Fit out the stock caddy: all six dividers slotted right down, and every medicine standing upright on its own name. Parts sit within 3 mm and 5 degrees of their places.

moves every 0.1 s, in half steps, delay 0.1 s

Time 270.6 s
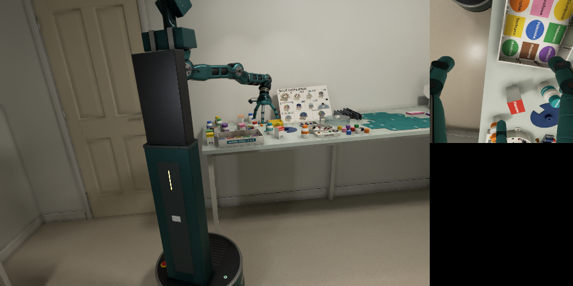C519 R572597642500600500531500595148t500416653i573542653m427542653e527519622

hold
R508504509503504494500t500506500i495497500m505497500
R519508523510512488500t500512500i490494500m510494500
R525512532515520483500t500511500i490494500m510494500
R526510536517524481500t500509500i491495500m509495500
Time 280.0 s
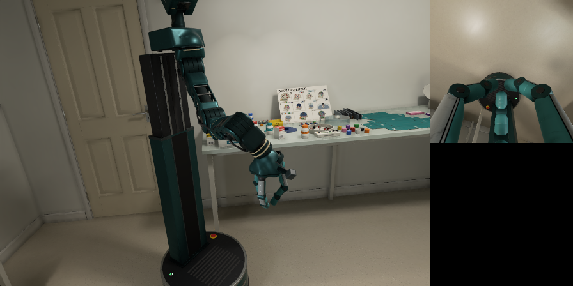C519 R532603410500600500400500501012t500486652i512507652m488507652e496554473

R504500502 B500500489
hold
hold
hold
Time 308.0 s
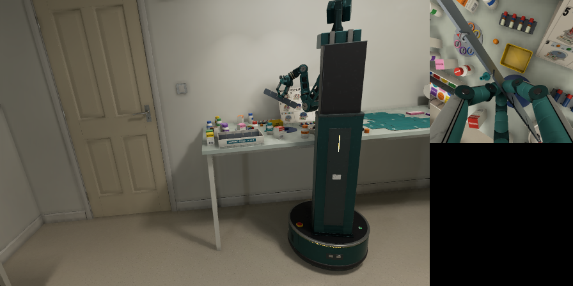C519 R616578726464592513592538488000t500494650i509505651m494503651e661593696

R411526438506480489500
R413528434506480489500
R414530433506482489500
R417530433505482487500
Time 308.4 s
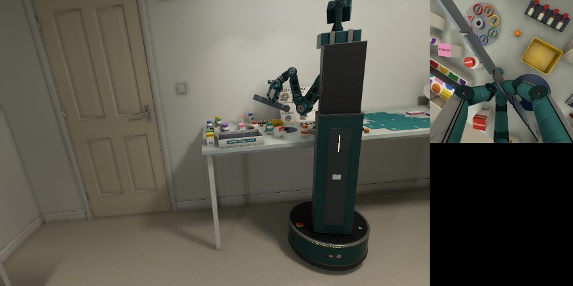C519 R596583712470595512595530504000t500494650i509505651m494503651e648594686

R420530430502480487500
R418528429500480489500
R418528429499480487500
R420528427499480487500
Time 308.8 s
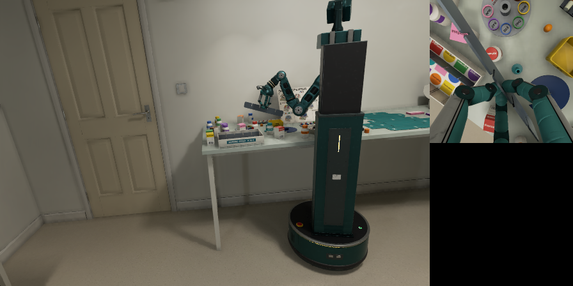C519 R579590697478597511596520518000t500494650i509505651m494503651e639593676

R420530427497482489500
R420528427496482490500
R420528427496480490500
R421528426496480490500
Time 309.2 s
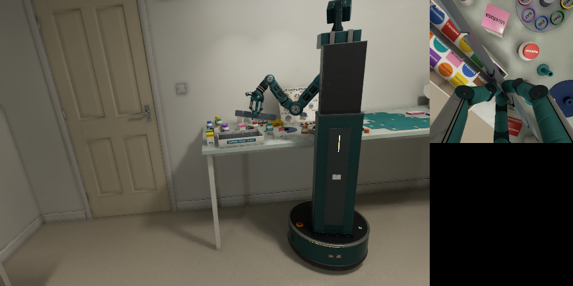C519 R562597681487599507594510532000t500494650i509505651m494503651e629589668

R421528429496482490500
R421528429495482491500
R421532429495482491500
R425536433496484493500
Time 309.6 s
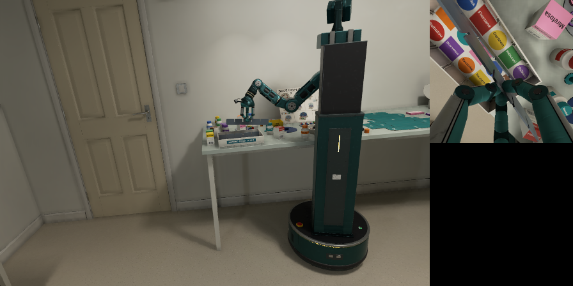C519 R545603664495600503589503545000t500494650i509505651m494503651e619581661

R440538449496488496500
R460536466496492498500
R481522485
hold
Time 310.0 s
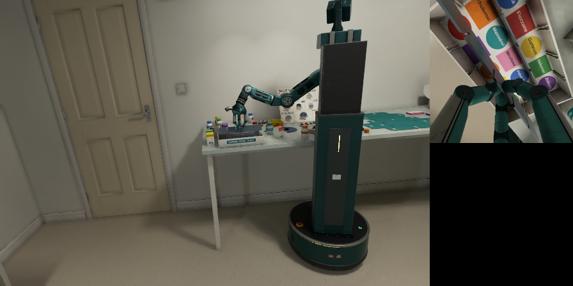C519 R532612652501600501585499553000t500494650i509505651m494503651e610572656

R501500501
hold
hold
R501506501
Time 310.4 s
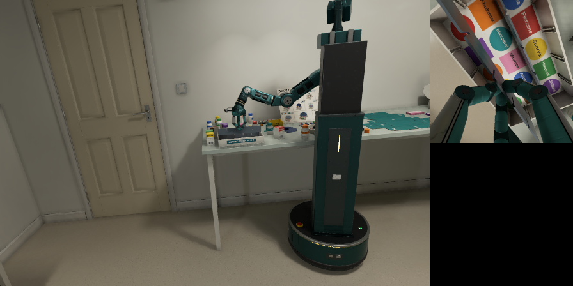C519 R532613652500600500585500553000t500494650i509505651m494503651e610572656

R501514501
R501520501
R500522500
R500528500
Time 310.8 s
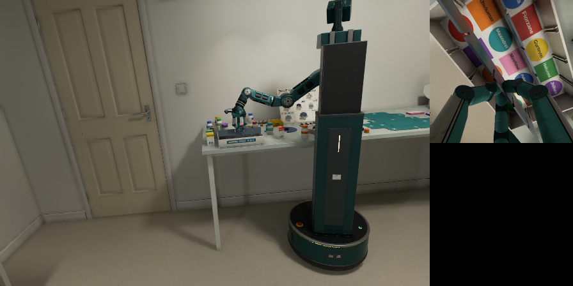C519 R532615652500600500585500553000t500494650i509505651m494503651e611573656

R500534500
R500540500
R500538500
R500530500
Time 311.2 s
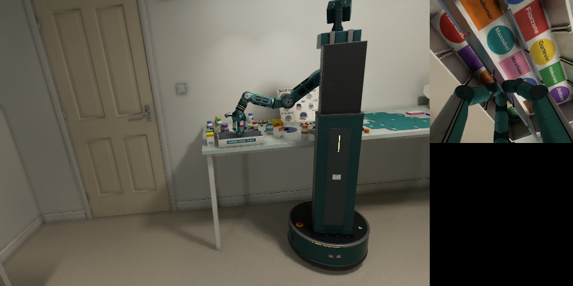C519 R532623652500600500585500553000t500494650i509505651m494503651e612574656

R500520500
R501510501
R500504500
hold
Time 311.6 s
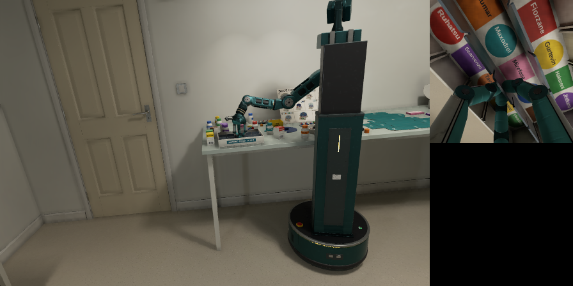C519 R532627652500600500585500553000t500494650i509505651m495503651e612575656

hold
R500502500t500520486i471483476m527484476
Rt500510494i482490488m515491489
Rt500497500i498499498m499501499
Rt500492502i504502501m493504502
R501502501t500492502m492504502
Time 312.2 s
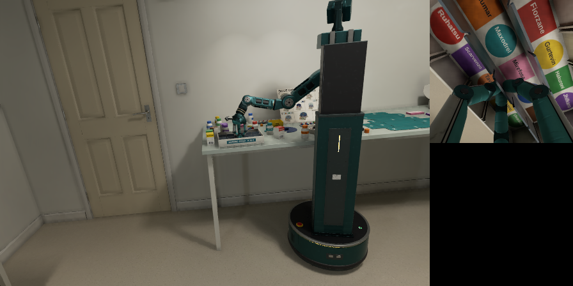C519 R532627652499600500585500553002t500492651i510506652m493504651e612575656

Rt500493502i503502501m493504502
R500498500t500498501
R500488500i501500500m499500500e497488500
R500472500t500501500m501499500e499472499
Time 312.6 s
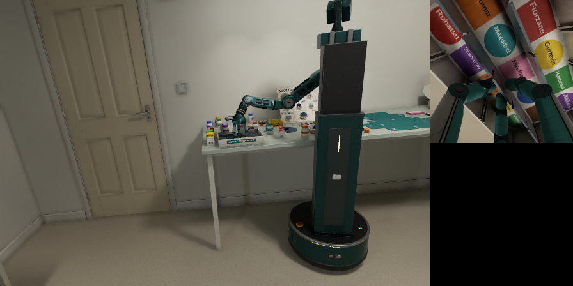C519 R532627652500600500585500553015t500484653i513508653m486508653e613575656

R500456500i499500500e499458499
R500450500e499454499
R500450500e499454499
R501456499e499456499
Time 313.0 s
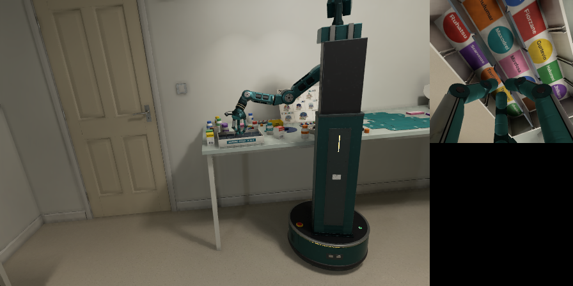C519 R532618652500600500585500553013t500485653i513507652m487507653e612568656

R501468499e500460500
hold
hold
hold
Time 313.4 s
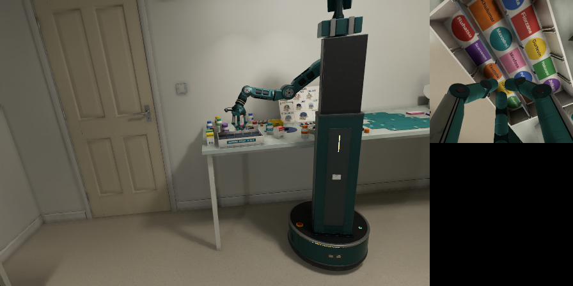C519 R532612652500600500585500553013t500485653i513507652m487507653e613560656

hold
hold
R515484510500506500500
R535470522500510500500
R563470537500516500500
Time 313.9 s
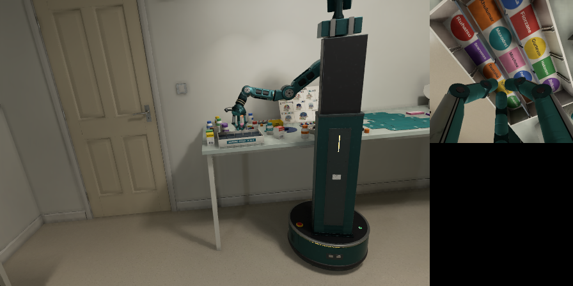C519 R533611652500600500585500552013t500485653i513507652m487507653e614561656

R584476547500520500500
R595484553500520497500
R596488555500520497500
R596492552500520497500
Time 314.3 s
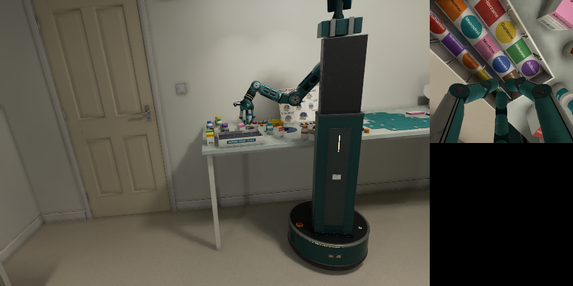C519 R549606662499600500591501540013t500485653i513507652m487507653e626573660

R598494551500520497500
R601496551500522497500
R599498549501522499500
R601498548501520499500
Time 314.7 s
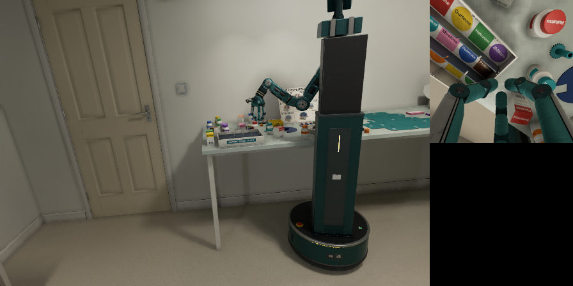C519 R570604673500600500597500526013t500485653i513507652m487507653e640582663

R601500548499520499500
R599500546499520499500
R601500545500520497500
R602502544500520497500
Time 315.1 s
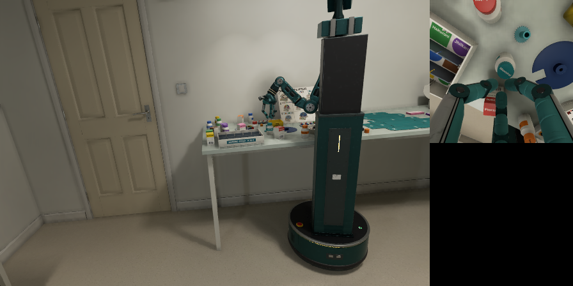C519 R591604684499600500599501511013t500485653i513507652m487507653e655588663

R602502541501520499500
R604502539501520499500
R602502538500520497500
R602502538500522497500
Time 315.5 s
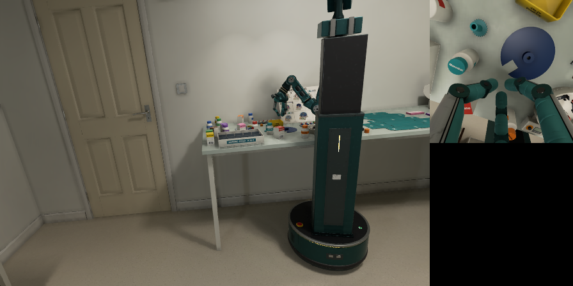C519 R613604693499600500600501495013t500485653i513507652m487507653e668592661

R604502537500522497500
R605504535500520497500
R604504534501520499500
R600504532501524499500
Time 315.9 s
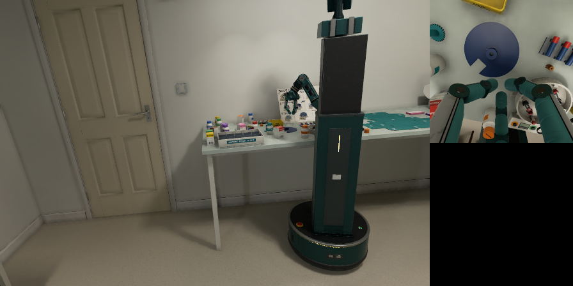C519 R635604701500600500598500480013t500485653i513507652m487507653e676593657

R595504528499528499500
R590504525499532499500
R584504525501536499500
R583504523501538499500
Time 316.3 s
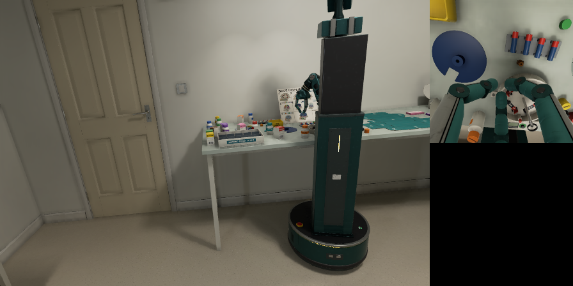C519 R656605707499600500592501460013t500485653i513507652m487507653e680593654

R584504522500538497500
R586504521500538497500
R586504521500538497500
R587504522500538497500
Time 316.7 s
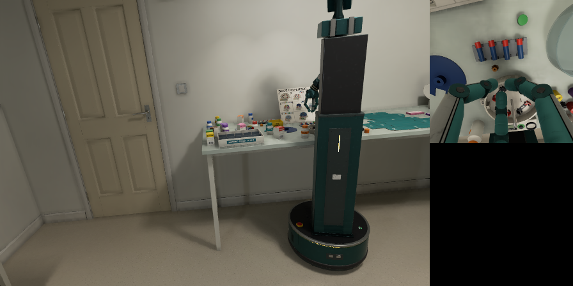C519 R674606712499600500577501436013t500485653i513507652m487507653e680593653

R591504521501538499500
R596504519500538500500
R600502518499538499500
R601502517500538497500
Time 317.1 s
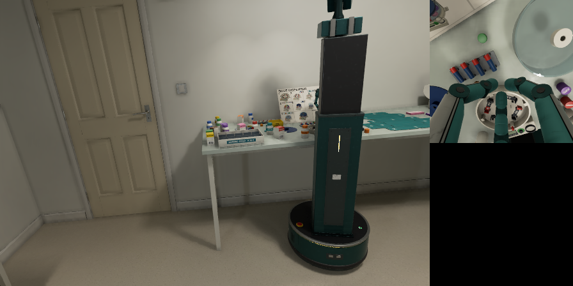C519 R693606717499600500556501417013t500485653i513507652m487507653e683593657

R600504515500536497500
R599504514500536497500
R600504512501538499500
R600504512501538499500
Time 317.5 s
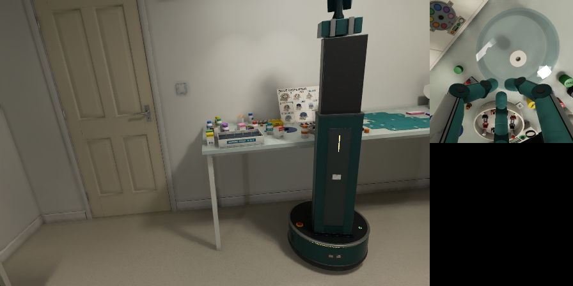C519 R715607720500600500531500405013t500485653i513507652m487507653e690592663

R602504511499538499500
R600502510499538499500
R600502507500538497500
R600504507501538499500
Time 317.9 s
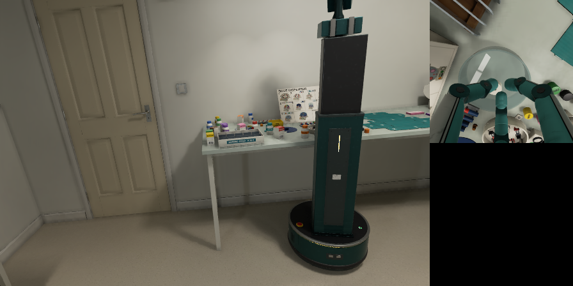C519 R737608723499600500502500400013t500485653i513507652m487507653e699589669

R599504505501536499500
R600502504500538497500
R600502504500538497500
R600504504501538499500
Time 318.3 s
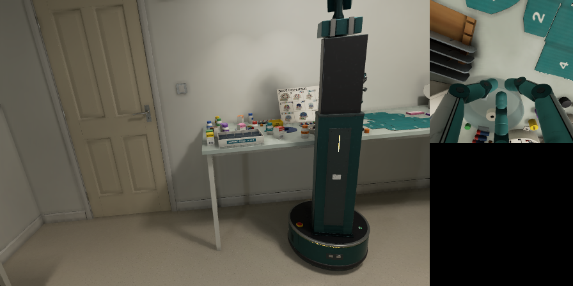C519 R759609724499600500474500403013t500485653i513507652m487507653e709585673

R600504501500538500500
R600502498499538499500
R600502498500536497500
R600504498500536497500
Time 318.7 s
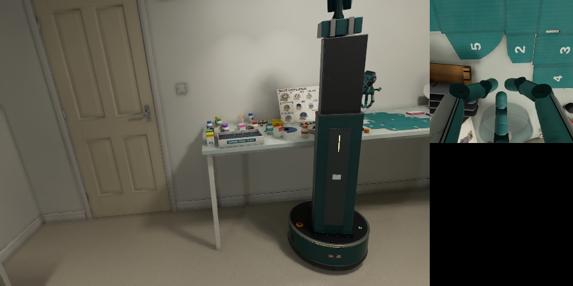C519 R781609725499600500448499415013t500485653i513507652m487507653e721578677

R598504498500536497500
R581502498500532497500
R559500499501524499500
R533500499501512499500
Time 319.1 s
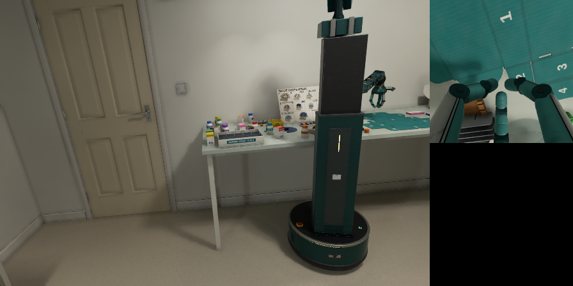C519 R801610724499600500428499431013t500485653i513507652m487507653e733568681

hold
hold
hold
hold
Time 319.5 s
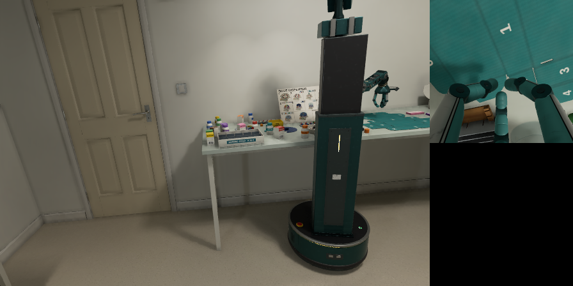C519 R806610724500600500424500435013t500485653i513507652m487507653e735565681

B500500499
B497500493
B492500481
B486500467
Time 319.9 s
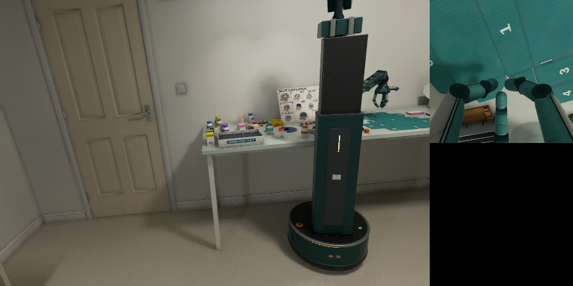C519 R806610723500600500424500435013t500485653i513507652m487507653e735566681

R502498493500502500500 B481501455
B476501444
R500498494 B472502436
B469502430
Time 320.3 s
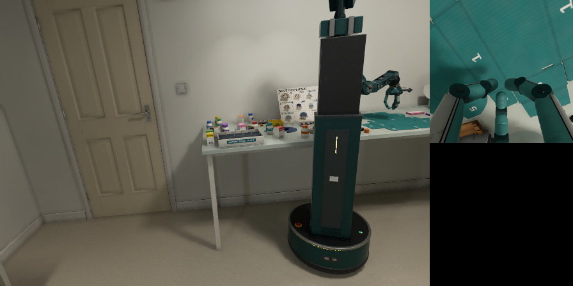C519 R815611698500600500416500446013t500485653i513507652m487507653e739565665

R499498499 B468502426
R499498499 B467502425
B468502426
B469502429
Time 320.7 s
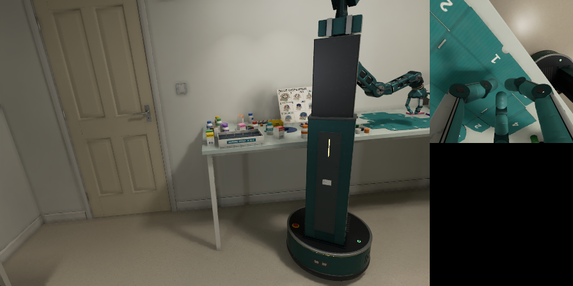C519 R822610653500600500406500466013t500485653i513507652m487507653e741565638

B472502435
B476502444
B481501456
R500500506 B486501468
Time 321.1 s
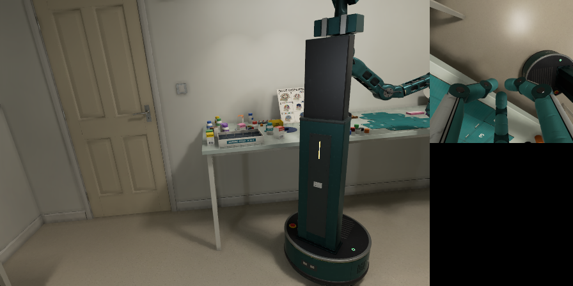C519 R820610611500600500401500485013t500485653i513507652m487507653e738565612

R501502507 B491501480
R503502506 B496501493
R503502506 B495501508
R501500504 B489500523
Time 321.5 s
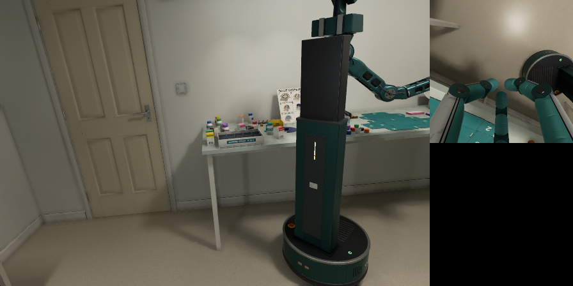C519 R817610598500600500400500492013t500485653i513507652m487507653e735565604

R497498503500498500500 B482500538
R494496500 B475499551
B469499561
B465498569
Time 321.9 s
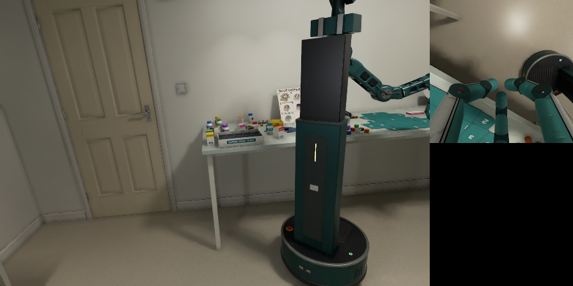C519 R812611610500600500402500481013t500485653i513507652m487507653e729565607

B463498575
R501500501 B462497578
B462497576
B465498571
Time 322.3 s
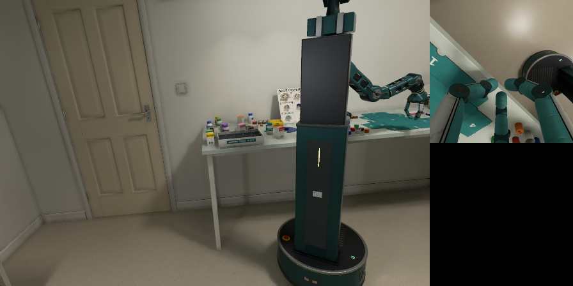C519 R795610630500600500408500461013t500485653i513507652m487507653e715565610

B468498563
B473498554
B479499542
R503502500 B486499527
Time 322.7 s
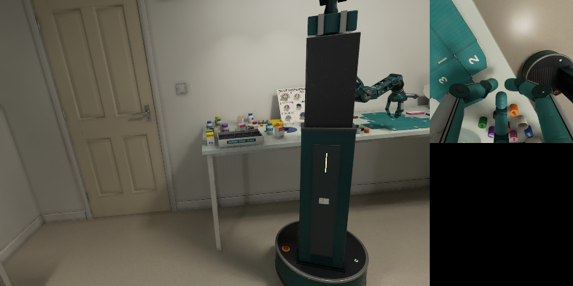C519 R777610645500600500417500444013t500485653i513507652m487507653e703565610

B494499512
R503502500
hold
hold
